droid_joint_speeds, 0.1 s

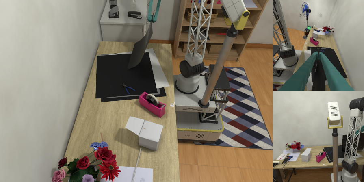R joints 61 3 108 30 108 28, 402 -196 389, 12 74 -66, 99 -5 13, 1. Torso joints 211. Camera 415 1228 1206, 5 -65 -76, -100 -7 0

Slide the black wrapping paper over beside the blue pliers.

[-0.29, -0.04, -0.20, 0.28, 0.02, 0.57, 1.00, 0.000]
